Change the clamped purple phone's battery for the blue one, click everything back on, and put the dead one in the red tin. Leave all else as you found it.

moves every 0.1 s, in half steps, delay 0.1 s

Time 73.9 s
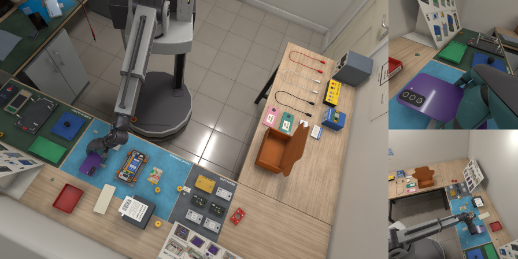C566 R406807337485591460409502541042t515505622i516592622m507532574r492528568l484530558e445755373

hold
hold
R518500497i501478501m500501498r500501497
R540500494
R561500492
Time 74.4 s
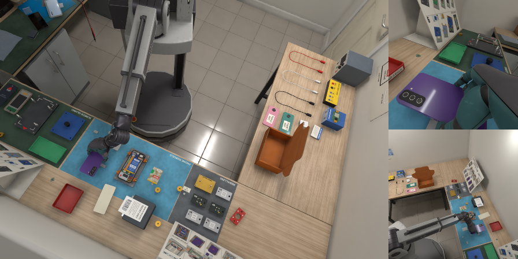C566 R409805337485590460409502541042t515505622i516592622m507532571r492529565l483531557e447754372

R577500489499500502500
R590500486
R597500486
R598500487
R595502486500498500500
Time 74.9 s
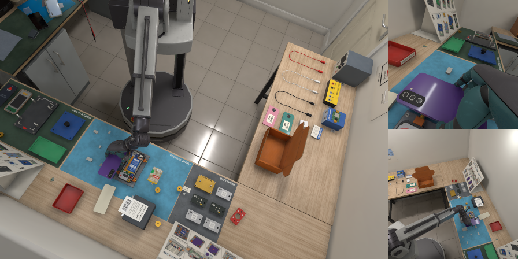C566 R433805334483590460409501541042t515505622i516592622m507532570r492529564l483531557e466754370

R579504487
R564508491
R546510494
R531512495
R516508497
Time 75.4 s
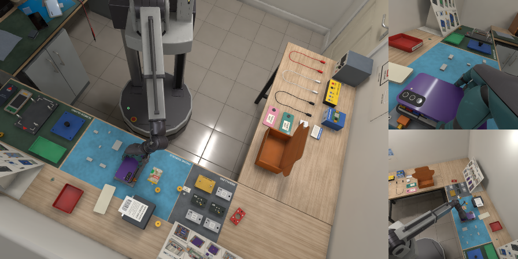C566 R451807331483590460408501540042t515505622i516592622m507532570r492529564l483531557e483755367

hold
hold
hold
R498506499500502500500
R498510499
R498510499
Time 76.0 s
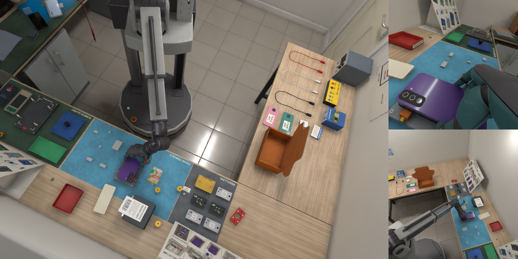C566 R453808331483590460409501540042t515505622i516592622m507532570r492529564l483531557e485757367

R498508499
R498506499
hold
hold
Rt500519499i500484502
Rt500506500i500495501r500500499l500500501
